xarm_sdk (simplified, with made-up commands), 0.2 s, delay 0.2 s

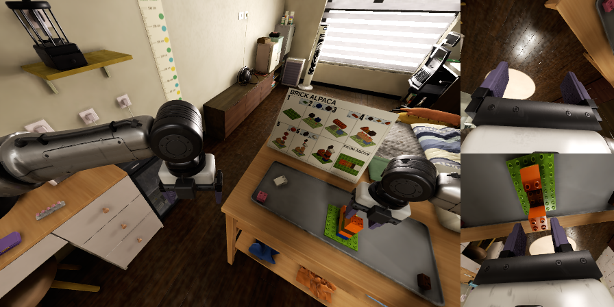R 443 -367 133, -1 0 -100, -52 -85 1, 45. L 442 77 252, 0 0 -100, 0 -100 0, 94. Base. Camera 242 -1 571, 72 0 -69, 0 -100 0
right.set_servo_cartesian([442.9, -367.1, 132.6, 179.7, 0.3, -31.4])
right.set_gripper_position(410)
left.set_servo_cartesian([441.7, 77.3, 252.0, -180.0, 0.0, 0.0])
left.set_gripper_position(850)
base.move(0.0, 0.0, 0.0)

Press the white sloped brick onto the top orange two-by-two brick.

right.set_servo_cartesian([505.5, -321.9, 146.8, 179.9, 0.1, -44.7])
left.set_servo_cartesian([442.0, 77.6, 252.2, -180.0, 0.0, 0.0])
